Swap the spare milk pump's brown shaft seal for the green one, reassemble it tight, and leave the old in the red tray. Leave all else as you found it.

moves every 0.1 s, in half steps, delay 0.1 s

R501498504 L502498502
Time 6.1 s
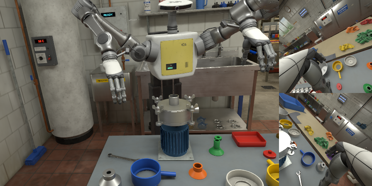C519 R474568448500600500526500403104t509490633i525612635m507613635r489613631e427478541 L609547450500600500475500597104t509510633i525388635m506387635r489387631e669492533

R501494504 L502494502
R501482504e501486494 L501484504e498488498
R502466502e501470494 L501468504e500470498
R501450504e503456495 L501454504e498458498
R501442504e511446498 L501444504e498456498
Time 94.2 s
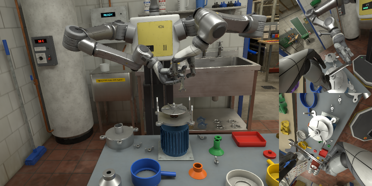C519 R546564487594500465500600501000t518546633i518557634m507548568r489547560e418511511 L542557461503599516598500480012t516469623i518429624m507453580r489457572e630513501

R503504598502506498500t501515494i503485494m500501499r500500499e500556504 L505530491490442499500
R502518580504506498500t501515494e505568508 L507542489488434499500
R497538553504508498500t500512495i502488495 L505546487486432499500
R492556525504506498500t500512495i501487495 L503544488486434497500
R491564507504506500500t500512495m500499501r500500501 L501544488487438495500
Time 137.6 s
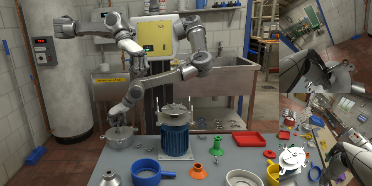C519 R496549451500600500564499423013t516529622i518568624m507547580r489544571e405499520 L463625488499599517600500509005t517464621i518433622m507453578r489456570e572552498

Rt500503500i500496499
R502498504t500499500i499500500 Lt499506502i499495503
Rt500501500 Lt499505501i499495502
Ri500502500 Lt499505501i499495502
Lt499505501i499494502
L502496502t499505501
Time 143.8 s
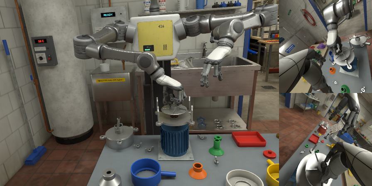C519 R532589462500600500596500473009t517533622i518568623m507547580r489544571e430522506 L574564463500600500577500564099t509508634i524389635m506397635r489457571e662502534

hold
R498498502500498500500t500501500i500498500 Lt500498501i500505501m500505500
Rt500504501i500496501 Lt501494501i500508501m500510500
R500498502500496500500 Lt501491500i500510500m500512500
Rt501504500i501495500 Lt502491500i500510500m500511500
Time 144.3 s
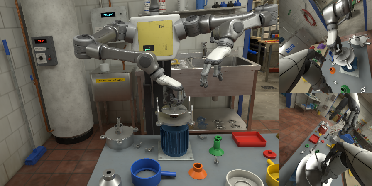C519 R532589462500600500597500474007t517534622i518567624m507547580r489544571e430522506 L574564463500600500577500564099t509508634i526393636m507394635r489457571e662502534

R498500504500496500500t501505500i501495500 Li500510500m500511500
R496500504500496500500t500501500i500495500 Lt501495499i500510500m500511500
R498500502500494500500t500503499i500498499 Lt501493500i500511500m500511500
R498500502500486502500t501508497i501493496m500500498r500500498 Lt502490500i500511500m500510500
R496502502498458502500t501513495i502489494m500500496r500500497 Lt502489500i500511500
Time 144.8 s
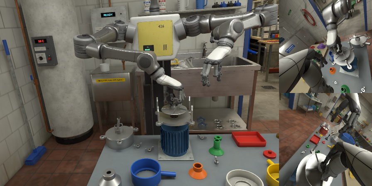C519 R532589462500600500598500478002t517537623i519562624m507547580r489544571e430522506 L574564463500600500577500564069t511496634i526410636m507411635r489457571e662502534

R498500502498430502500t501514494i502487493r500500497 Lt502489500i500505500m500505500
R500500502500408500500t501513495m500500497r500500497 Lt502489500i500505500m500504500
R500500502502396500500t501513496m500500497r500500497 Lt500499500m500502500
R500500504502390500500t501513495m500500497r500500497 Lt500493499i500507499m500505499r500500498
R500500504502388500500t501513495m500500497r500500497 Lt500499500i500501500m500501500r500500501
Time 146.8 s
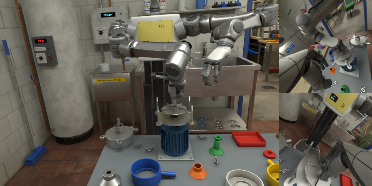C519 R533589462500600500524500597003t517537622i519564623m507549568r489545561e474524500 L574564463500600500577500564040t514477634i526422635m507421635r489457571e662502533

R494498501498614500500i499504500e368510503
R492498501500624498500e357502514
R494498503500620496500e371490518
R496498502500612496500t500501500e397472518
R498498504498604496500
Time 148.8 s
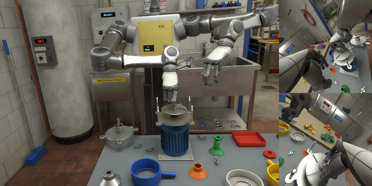C519 R532589462500600500481500402008t517533622i518567623m507547574r489544566e448538505 L573564463500600500577500564040t514477634i526422635m507421635r489457571e662502533

R498498500498498502500t501505500i501496500
Ri501495500
R498500502500496500500t501505500i501495500m500500501
R498500502500494500500t500499500i500495500
R496500502500490500500t500501500i499500500
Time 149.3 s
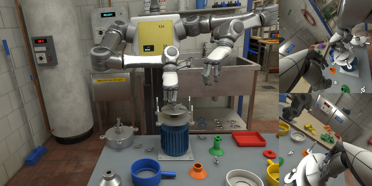C519 R532589462499600499482499402002t517537622i519564624m506547580r489543571e448538505 L574564463500600500577500564040t514477634i526422635m507421635r489457571e662502533

R498500502500460500500t500504498i500497498m500500499r500500499
R498500502502418500500t501509497i501494496m500500497r500500497e430466507
R496500502502388500500t501511497i502491496m500500496
R496498502502378500500t501510497r500500497
R498498500500382498500t500509497m500500497r500500497e446436505
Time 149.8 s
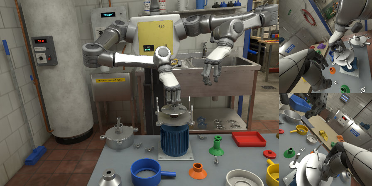C519 R532589462498600500532501405000t518538622i519562623m507547577r489543569e436532506 L574564463500600500577500564040t514477634i526422635m507421635r489457571e662502533

R500500502502392498500t500508497m500500497r500500497
R498500502502400498500t501508497m500500497r500500497e507392485
R498498500502412498500t501508497m500500497r500501497
R496498498500424498500t501509497m500500497r500501497
R498498500500428498500t501509498m500500497r500501497
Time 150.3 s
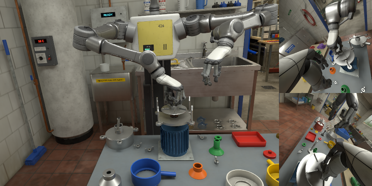C519 R532589462498600500595502469000t518539621i520562623m507547573r489544564e432510504 L574564463500600500577500564040t514477634i526422635m507421635r489457571e662502534

R498498502502418500500t501508498m500500497r500501498
R498500502504404500500
R500500504504392500500t500508497m500501498r500502499e593558483
R500500504502382500500t500507497
R500500504502376502500
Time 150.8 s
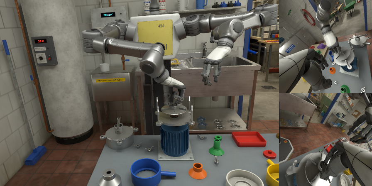C519 R532589462499600499590501543000t518540622i519563623m507547569r489546561e445517501 L573564463500600500577500564040t514477634i526422635m507421635r489457571e662502533

R499500506502374502500e666512496
R499498506502394502500t500507498m500501500
R499498506502438502500
R496500504
Rt500507498
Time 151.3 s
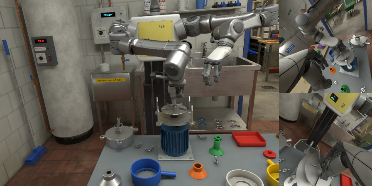C519 R533589462501600500521500598000t518539622i520563623m507549568r489547560e475520500 L574564463500600500577500564040t514477634i526422635m507421635r489457571e662502533

Rt500508497
Rt500505499i500494498
R496500502500502502500t500501500i500499500
Rt500499500i500501500
R496500504500504500500
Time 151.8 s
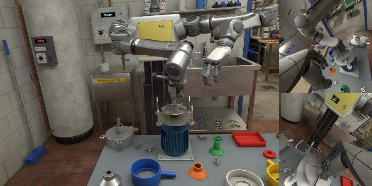C519 R532589462500600500520500598001t518539622i519563624m507549568r489547560e476520500 L574564464500600500577500564040t514477634i526422635m507421635r489457571e662502533

R498500504498506500500t500499500
R498498504498508500500t500499500i500501500
R496498502500528500500t499496500i500503500
R496500502500568498500i500504500e427500495
R496500502500606498500t500498500i500502500
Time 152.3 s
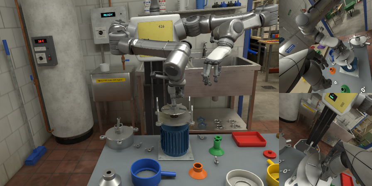C519 R532589462499600499529501596004t517537622i519566624m507549568r489547560e473520500 L574564463500600500577500564040t514477634i526422635m507421635r489457571e662502533

R492498503498622498500e358488506
R494498503500622496500e369476515
R496498502500618496500
R500498502498610496500i500502501e431426513
R500500504498590496500e471410507
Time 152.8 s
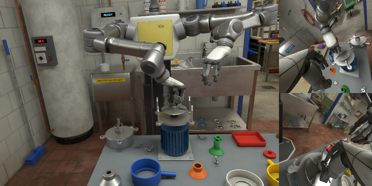C519 R532589461498600500596502528007t517534622i519567623m507549568r489547560e442514501 L573564463500600500577500564040t514477634i526422635m507421635r489457571e662502534

R498498504498572496500e490426505
R497500506500562498500e475490508
R497500508500560498500i499501501e457564510
R495502507500574498500t500499500m500499504r500498503e455608514
R494498503498592498500m500499506r500497507
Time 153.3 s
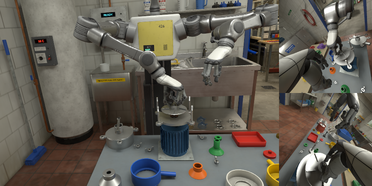C519 R532589462498600501593502463008t517535622i519569624m507549568r489547560e434505504 L574564463500600500577500564040t514477634i526422635m507421635r489457571e662502533

R498498502496608498500m500500506
R500498504496616500500i500498499m500499505e542576496
R500498504496622500500i500498499
R500498502496626500500m500499502r500500501e599546483
R498500504498600502500m500500502r500500503
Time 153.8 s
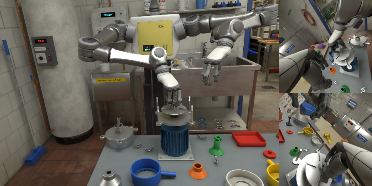C519 R531589462500600501525501403008t517534622i518568624m507547576r489544567e437527504 L574564464500600500577500564040t514477634i526422635m507421635r489457571e662502534

R498498504498552502500m500500502
Ri500501500m500500502
Rm500500502r500500501
hold
R498498504500500502500r500500501
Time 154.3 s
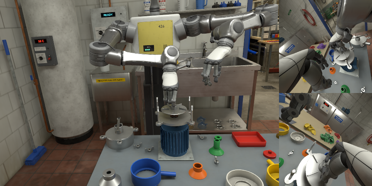C519 R531589462501600499480500402008t517534622i518569623m507547579r489544570e448532503 L573564463500600500577500564040t514477634i526422635m507421635r489457571e662502533

Rt500501500i500499500m500500501
R500498502500498502500t501504500i500495500
R500498502
R500500502500496500500t500504500i500495500
R498500502500496500500t501504500i501495500
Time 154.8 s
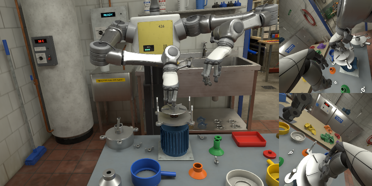C519 R532589462499600500481499402003t517536622i518566624m507547580r489544571e448531503 L574564463500600500577500564040t514477634i526422635m507421635r489457571e662502533

R498500502500492500500t500499500
R498500502502482500500t500502499i500499499
R498500502502444500500t500506498i500496497m500500498r500500498
R498500502502404500500t501510497i501493496m500500496r500500497e423466511
R496500500500382498500t501510497i502492496r500500497
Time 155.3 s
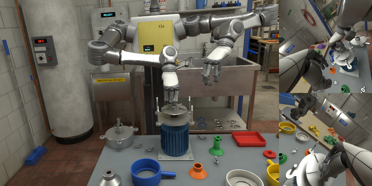C519 R532589462499600500500500400001t518537622i519563623m507547580r489544571e444530503 L574564463500600500577500564040t514477634i526422635m507421635r489457571e662502533

R496498500502378498500t501509497m500500497r500500497e431442513
R498498500502388498500t500509497i501492497m500500497r500500497
R500500502502398498500t501508497m500500497r500500497e499402492
R500498502502410498500t501508497m500500497r500500497
R498498498502424498500t500508497m500500497r500501497
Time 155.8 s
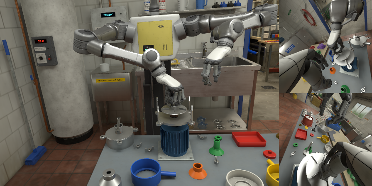C519 R532589462498600500584502445000t518539621i519563622m507547574r489544566e432513505 L573564463500600500577500564040t514477634i526422635m507421635r489457571e662502534

R498498498500434498500e533470491
R500498500500438498500t501509498i501493498m500500497r500501497e510550495
R500498500502430500500e512606497
R498498500502408500500
R500500502502390500500t501509497m500501499r500502499
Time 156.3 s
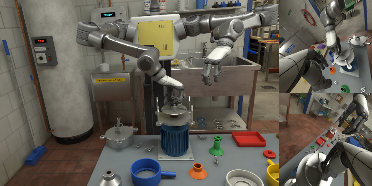C519 R532589462499600499600501504000t518538622i519562623m507547569r489545561e437511503 L573564464500600500577500564040t514477634i526422635m507421635r489457571e662502533

R502500504502378500500
R503500506504376502500t501507497i502491496m500502499
R501500506502374502500e670498492
R501500506502390502500
R499498506502432502500
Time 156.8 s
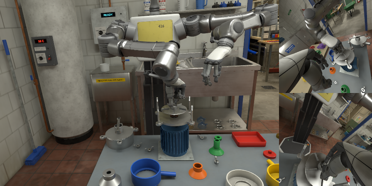C519 R532589462500600499547500588000t518539621i519563623m507549568r489547560e465521500 L574564463500600500577500564040t514477634i526422635m507421635r489457571e662502533

hold
R496498504
hold
Rt500505499i500495498
R498498504498502502500t500501500i500499500
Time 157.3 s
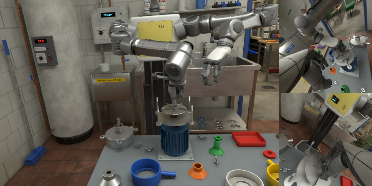C519 R533589462500600500520500598001t518539621i519563623m507549568r489547560e477521500 L573564463500600500577500564040t514477634i526422635m507421635r489457571e662502533

Rt500499500i500501500
R498500504500504500500
R498500504500506500500t500499500i500501500
R496498502500508500500i500501500
R496498502500524500500t500498500i500503500
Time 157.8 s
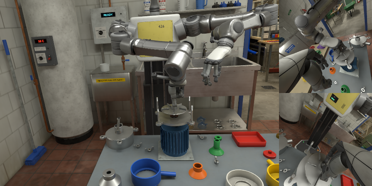C519 R533589462499600500522500597003t517537622i519564623m507549568r489547560e476521500 L574564463500600500577500564040t514477634i526422635m507421635r489457571e662502533

R496500502498564498500t500498500i500503500e429498493
R496500502498602498500i500503500
R492498501498622498500e356488506
R492498503500624498500e369478513
R496498502500618496500e391458516
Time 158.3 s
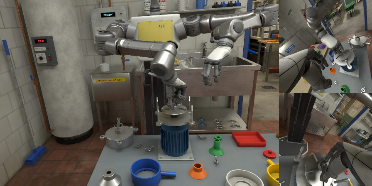C519 R532589462498600499575502566007t517535622i519567622m507549568r489547560e454519500 L573564463500600500577500564040t514477634i526422635m507421635r489457571e662502533

R500498502498610496500t500501500e429424511
R500498504498592496500
R496498504498572496500
R497498506498562498500i499501501e482480506
R497500506500560498500t500500499e459554510
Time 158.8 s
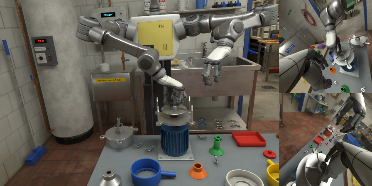C519 R532589461498600500599502484007t517535622i519568623m507549568r489547560e438500503 L574564464500600500577500564040t514477634i526422635m507421635r489457571e662502534

R497502506500574498500i500499500
R496500502498590498500
R498496502496604498500m500500501
R498498502496616500500
R498498504496624500500i500497499
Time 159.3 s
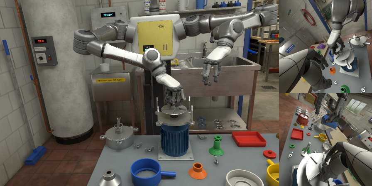C519 R532589462499600502565502424007t517535621i519569624m507549568r489547560e431519505 L573564463500600500577500564040t514477634i526422635m507421635r489457571e662502534

R498498504496626502500e593554485
R498498504496602502500
R498498504498556504500
R496498502498520504500t500499501i500501500m500499503r500498504
hold
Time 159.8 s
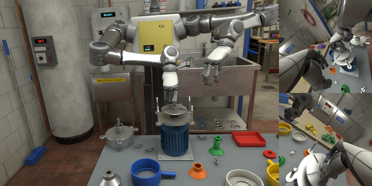C519 R532589462500600500482500402006t517535621i519566623m507549569r489547560e448531503 L574564463500600500577500564040t514477634i526422635m507421635r489457571e662502533

Rm500499505r500498505
R498498502500498500500t500501501i500498501m500499509r500498508
Rt501504501i500496501
R498498502500496500500
R496500502500496500500t501505500i500495500
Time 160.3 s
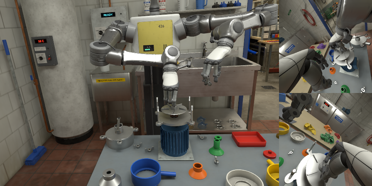C519 R532589462499600500481500402004t517536622i519565624m507547579r489543570e448531503 L574564463500600500577500564040t514477634i526422635m507421635r489457571e662502533

R496500502500494500500t500502499i500499499
R498500502500492500500t501505498i501496498m500500499r500500499
R498500502500468500500t501508497i501493497m500500497r500500497e476482500
R498500500500426500500t501510496i502491496m500500496
R498500500502392500500t501510496r500500497
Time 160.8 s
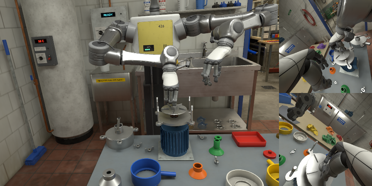C519 R532589462499600500492500400001t518538622i519563623m507547579r489543570e446530503 L574564463500600500577500564040t514477634i526422635m507421635r489457571e662502533

R496500500502378498500t501510497m500500497r500500497e419452516
R498498500502382498500t501510497i501492497m500500497r500500497
R498498502502394498500t501510497m500500497r500500497
R500500502502404498500t501510497m500500497r500501497e513396491 Le498500496
R500500502502418498500
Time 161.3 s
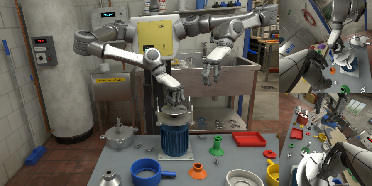C519 R532589462498600500578502437000t518539622i519563623m507547573r489543565e431516505 L573564463500600500577500564040t514477634i526422635m507421635r489457571e662502534

R498498500500432498500t501510497m500500497r500501497
R498498498500440498500e527494491
R500498500500442500500t501510497m500501497r500501498e506566495
R500500502502430500500e510612497
R498500502502408500500
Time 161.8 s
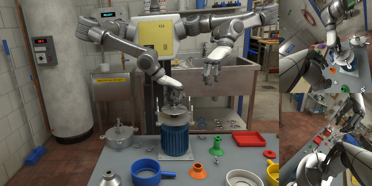C519 R532589462499600499600501493000t518538622i519562623m507547569r489545561e437505503 L574564464500600500577500564040t514478634i526422635m507421635r489457571e662501533

R500500502502388500500t501510496m500501499r500502499
R502500504502378502500t501508497
R503500506502374502500e655520485
R501500506502376502500e668498494
R499500506502394502500
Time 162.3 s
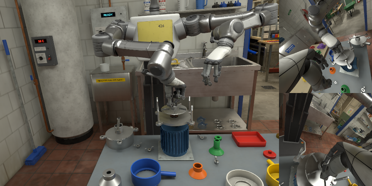C519 R532589462500600499563501577000t518540622i519563623m507549568r489547560e458521500 L574564463500600500577500564040t514477634i526422635m507421635r489457571e662501533

R499498506502438504500
R497498506500478504500
hold
hold
R498500504t501505498i501494497
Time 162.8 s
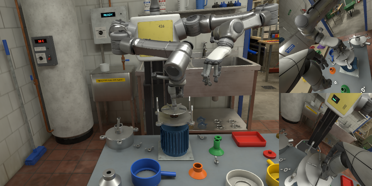C519 R532589462500600500520500598001t518539622i519563624m507549568r489547560e476520500 L573564463500600500577500564040t514477634i526422635m507421635r489457571e662501533

R498500504500502500500t500501500i500499500
R498500504500504500500t500499500i500501500
R498498504500504500500
R498500504500508500500i500501500
R498500502500518500500t500499500i500501500
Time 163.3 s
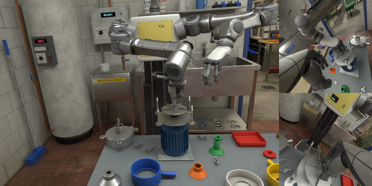C519 R532589462499600500522500598003t518537622i519564623m507549568r489547560e476520500 L574564463500600500577500564040t514477634i526422635m507421635r489457571e662501533

R496500502498556500500t499497499i499504500e437498496
R496500502498596498500t499496499i499505500
R492498501498618498500t499498500i499505501e360490503
R492496501500624496500i500505502e366478511
R494498503500616496500e389466515
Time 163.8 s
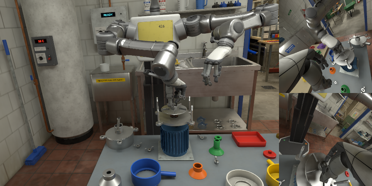C519 R532589462498600499572502569008t517534621i519567622m507549568r489547560e456519500 L574564463500600500577500564040t514477634i526422635m507421635r489457571e662501533

R498500504498608496500i500503501
R500500504498592498500e457420510
R498498502498576496500i499502502
R496498502500564496500i499500501m500500501r500499501e494440505
R497500508500558498500i500498500m500499506r500498505e474516506
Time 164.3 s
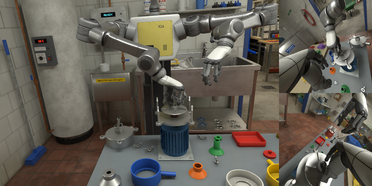C519 R532589461498600500599502489010t517534622i519571624m507549568r489547560e438502502 L574564464500600500577500564040t514477634i526422635m507421635r489457571e662501534

R497500510500564498500t500499500i500498499m500498508r500499505e449598513 Le497510494
R497500506498588498500m500498508r500499506e454644518
R494498501496610498500m499500506r500499506
R498498500496622500500i500498500
R500498502496626500500m500500502r500499503e564572492
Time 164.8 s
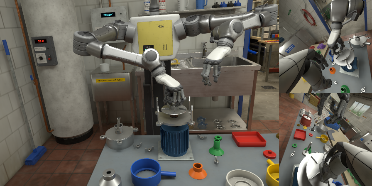C519 R531589462499600501569502428009t517533622i518570624m507547577r489545567e430521506 L573564463500600500577500564040t514477634i526422635m507421635r489457571e662502534

R502498504496626500500
R500498504496610502500m500500501e591540487
R498498504498566502500
R496498502498524504500i500499499
hold
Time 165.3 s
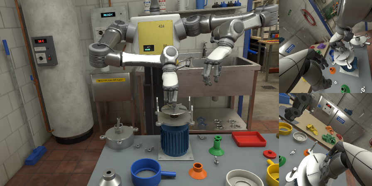C519 R532589462501600500482500402008t517533622i518569624m507547579r489544570e447534504 L574564463500600500577500564040t514478634i526422635m507421635r489457571e662502533

hold
R498498504500498500500t500502500i500498500m500500501r500500501
Rt500504500i500495500
R498498502500496500500t501504500i499500500
R498498502500494500500t501504500i500500499
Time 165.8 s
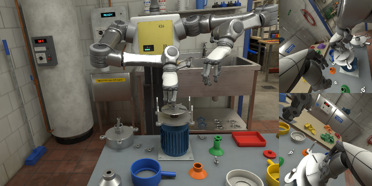C519 R532589462500600500481500402006t517535622i518568624m507547580r489544571e448534503 L574564463500600500577500564040t514478634i526422635m507421635r489457571e662502533

R498498502500492500500t500499500i500498499
R498498502500484500500t500502499i501494498m500500499r500500499
R498498500500444500500t500506498i501491497m500500497r500500497e454478504
R498498500500404500500t501510497i502488496m500500496
R496498502502380500500t501509497i502489496r500500497e415452514
